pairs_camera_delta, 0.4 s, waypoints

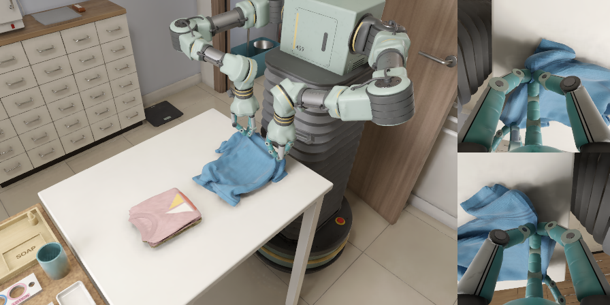R 62 -72 1229, 8 76 64, 100 -9 -2, 2, tips 0 -5 147, 8 7 147, -8 7 147. L 162 11 1138, 1 71 71, -5 71 -71, 2, tips 0 7 147, 8 -6 148, -8 -6 147. Base. Camera 1642, 0 -76 -65

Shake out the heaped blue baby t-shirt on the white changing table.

R: position x=+15 y=+5 z=+21 rotation rx=+1.5 ry=+0.1 rz=-1.2 grip=+31 thumb thumb_x=+0 thumb_y=+27 thumb_z=-18 index index_x=-31 index_y=-20 index_z=-28 middle middle_x=+30 middle_y=-20 middle_z=-27 | L: position x=+17 y=+6 z=+18 rotation rx=+0.9 ry=+1.4 rz=-0.8 grip=+31 thumb thumb_x=+0 thumb_y=-25 thumb_z=-17 index index_x=-33 index_y=+21 index_z=-30 middle middle_x=+31 middle_y=+19 middle_z=-27 | base forward=+0 left=+0 turn_left=+0.0
